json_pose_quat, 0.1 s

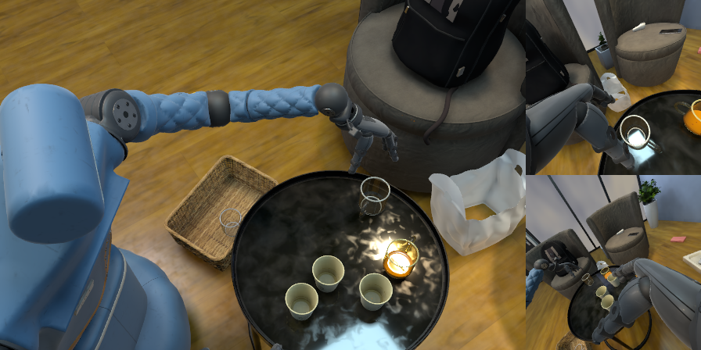R 538 -104 738, -23 84 -49, 97 21 -11, 96, tips 17 -13 122, 29 106 124, 6 107 125, -18 107 121. L 720 446 581, 12 -31 -94, -78 -61 11, 96, tips 17 13 122, 29 -102 125, 6 -107 125, -18 -107 121. Camera 662 -313 1623, -16 53 -83, 98 21 -5
{"right": {"position": [0.538, -0.104, 0.738], "rotation": [0.420, -0.564, -0.654, -0.279], "gripper": 0.096, "thumb": [0.017, -0.013, 0.122], "index": [0.029, 0.106, 0.124], "middle": [0.006, 0.107, 0.125], "ring": [-0.018, 0.107, 0.121]}, "left": {"position": [0.720, 0.446, 0.581], "rotation": [0.118, 0.889, -0.424, 0.123], "gripper": 0.096, "thumb": [0.017, 0.013, 0.122], "index": [0.029, -0.102, 0.125], "middle": [0.006, -0.107, 0.125], "ring": [-0.018, -0.107, 0.121]}}

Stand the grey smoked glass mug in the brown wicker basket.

{"left": {"position": [0.727, 0.435, 0.548], "rotation": [0.120, 0.882, -0.439, 0.121], "index": [0.029, -0.106, 0.123], "middle": [0.006, -0.106, 0.125], "ring": [-0.018, -0.106, 0.121]}}
